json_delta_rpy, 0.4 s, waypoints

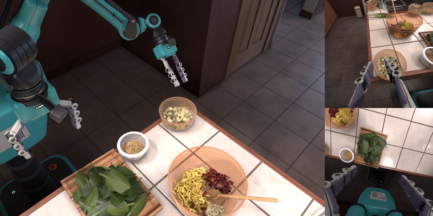R 551 93 1285, 0 0 -100, 0 -100 0, 116. L 445 650 1091, 73 -7 -68, 1 -99 11, 35. Camera 1010 20 1802, -50 47 -72, 68 73 1

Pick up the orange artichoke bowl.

{"right": {"position": {"x": -0.1, "y": -0.5, "z": -0.6}}, "left": {"position": {"x": 23.2, "y": 24.3, "z": -57.1}, "rotation": {"roll": -0.9, "pitch": -8.7, "yaw": 0.6}}}
